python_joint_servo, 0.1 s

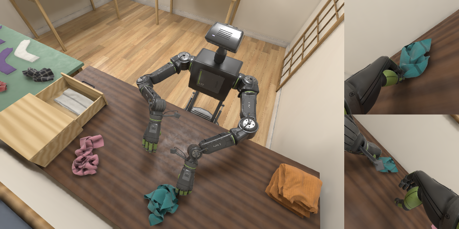R joints 78 28 -60 88 48 -72 36, 635 -84 124, 23 7 -97, 93 30 24, 34, tips 15 22 124, 21 71 125, 4 71 125, -13 72 122, -27 74 109. L joints 91 17 -103 60 41 -53 77, 741 121 23, 33 6 -94, -93 -15 -34, 0, tips 14 -50 123, 22 -54 127, 3 -45 124, -13 -47 122, -28 -49 109. Torso joints 247. Base. Camera 881 111 886, -51 -23 -83, -48 87 5
right.servo_j([1.367, 0.489, -1.048, 1.539, 0.844, -1.251, 0.623])
right.gripper.move(0.034)
right.move_thumb(0.015, 0.022, 0.124)
right.move_index(0.021, 0.071, 0.125)
right.move_middle(0.004, 0.071, 0.125)
right.move_ring(-0.013, 0.072, 0.122)
right.move_little(-0.027, 0.074, 0.109)
left.servo_j([1.582, 0.293, -1.793, 1.056, 0.710, -0.922, 1.346])
left.gripper.move(0.000)
left.move_thumb(0.014, -0.050, 0.123)
left.move_index(0.022, -0.054, 0.127)
left.move_middle(0.003, -0.045, 0.124)
left.move_ring(-0.013, -0.047, 0.122)
left.move_little(-0.028, -0.049, 0.109)
torso.move(0.247)
base.move(0.000, 0.000, 0.000)

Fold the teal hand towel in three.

left.servo_j([1.611, 0.334, -1.778, 1.135, 0.723, -0.956, 1.342])
left.move_thumb(0.022, -0.089, 0.099)
left.move_index(0.019, -0.025, 0.113)
left.move_middle(0.006, -0.036, 0.118)
left.move_little(-0.028, -0.050, 0.109)
